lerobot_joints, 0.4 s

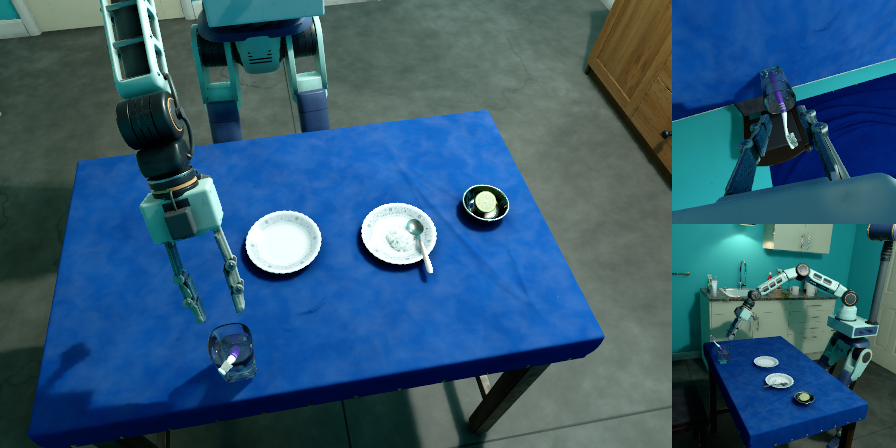R joints 30 63 33 66 156 -27 174, 802 -110 930, 55 13 -82, -8 99 10, 48. Torso joints 395. Camera 1176 15 1609, -58 9 -81, 17 99 -1
{"j1.pos": 30.4, "j2.pos": 63.1, "j3.pos": 33.4, "j4.pos": 65.6, "j5.pos": 156.2, "j6.pos": -26.7, "j7.pos": 173.9, "grip.pos": 35, "t1.pos": 394.8}

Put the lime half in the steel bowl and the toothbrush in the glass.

{"j1.pos": 35.0, "j2.pos": 54.2, "j3.pos": 35.0, "j4.pos": 74.9, "j5.pos": 158.5, "j6.pos": -27.1, "j7.pos": 173.6, "grip.pos": 60, "t1.pos": 394.7}
